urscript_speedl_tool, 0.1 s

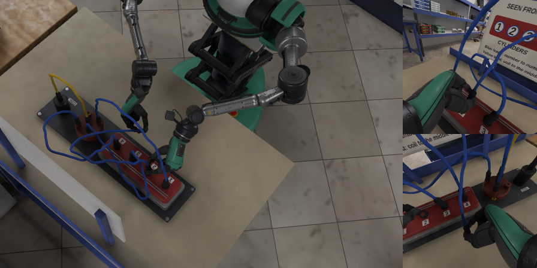R -55 1476 670, 46 75 -47, -89 42 -19, 3, tips 16 35 124, 16 60 125, 7 45 62, -10 43 55, -22 42 50. L -23 1433 519, -75 64 -16, -21 0 98, 4, tips 15 -34 124, 15 -61 127, 6 -45 62, -10 -43 56, -22 -42 51. Base. Camera 1559, 9 91 41, 100 -10 0

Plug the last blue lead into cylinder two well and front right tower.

speedl(in_tool([0.000, 0.000, 0.000, 0.00, 0.00, 0.00]), a=5) # right
rq_move(255) # right
set_thumb([0.000, 0.000, 0.000]) # right
set_index([0.000, 0.000, 0.000]) # right
set_middle([0.000, 0.000, 0.000]) # right
set_ring([0.000, 0.000, 0.000]) # right
set_little([0.000, 0.000, 0.000]) # right
speedl(in_tool([0.000, 0.000, 0.000, 0.00, 0.00, 0.00]), a=5) # left
rq_move(255) # left
set_thumb([0.000, 0.000, 0.000]) # left
set_index([0.000, 0.000, 0.000]) # left
set_middle([0.000, 0.000, 0.000]) # left
set_ring([0.000, 0.000, 0.000]) # left
set_little([0.000, 0.000, 0.000]) # left
set_base([0.000, 0.000, 0.00])
